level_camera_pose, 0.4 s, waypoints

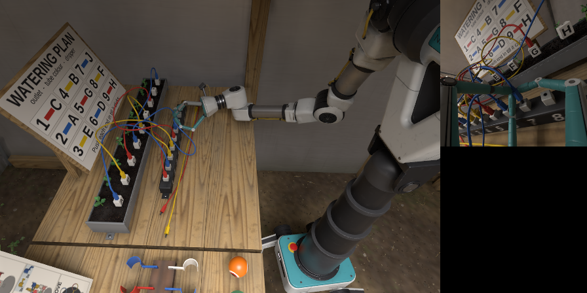R -204 712 765, -95 16 -28, 4 92 38, 8, tips 0 -10 166, 12 8 169, -8 2 166. Base. Camera 786, 0 76 66, 100 -1 0
R449678441405516472504592538008t500500500i500500500m500500500 B500500500

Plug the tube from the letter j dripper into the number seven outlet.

R452680441410535473517583553000t500504499i492495495m503501499
